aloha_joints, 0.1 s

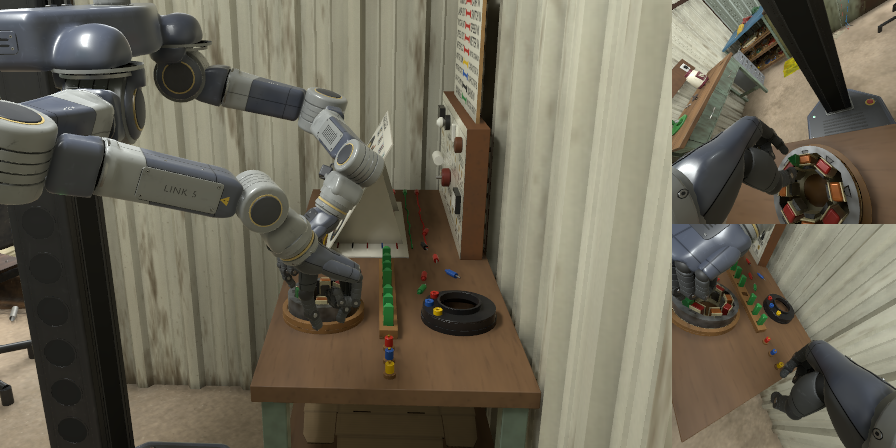R joints 84 90 -112 112 88 -33 -10, 416 -277 119, 0 0 -100, 82 58 0, 13, tips 15 27 124, 15 67 126, 6 43 74, -10 40 66, -21 39 60. L joints 6 73 -94 74 110 -81 -92, 348 -56 83, 2 1 -100, 91 41 2, 11, tips 15 -28 124, 15 -65 126, 6 -43 72, -10 -40 65, -22 -40 58. Torso joints 560. Base. Camera 489 -1177 583, -6 94 -33, 100 6 -1
[0.110, 1.269, -1.642, 1.287, 1.926, -1.414, -1.612, 0.11, 0.015, -0.028, 0.124, 0.015, -0.065, 0.126, 0.006, -0.043, 0.072, -0.010, -0.040, 0.065, -0.022, -0.040, 0.058, 1.464, 1.572, -1.954, 1.953, 1.534, -0.573, -0.176, 0.14, 0.015, 0.027, 0.124, 0.015, 0.067, 0.126, 0.006, 0.043, 0.074, -0.010, 0.040, 0.066, -0.021, 0.039, 0.060, 0.560, 0.000, 0.000, 0.000]

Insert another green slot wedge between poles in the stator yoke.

[0.165, 1.289, -1.621, 1.254, 1.946, -1.336, -1.478, 0.12, 0.015, -0.028, 0.124, 0.015, -0.064, 0.126, 0.006, -0.043, 0.074, -0.010, -0.040, 0.066, -0.021, -0.040, 0.059, 1.463, 1.575, -1.951, 1.954, 1.537, -0.575, -0.175, 0.13, 0.015, 0.027, 0.124, 0.015, 0.067, 0.125, 0.006, 0.043, 0.073, -0.010, 0.040, 0.066, -0.021, 0.039, 0.060, 0.559, 0.000, 0.000, 0.000]
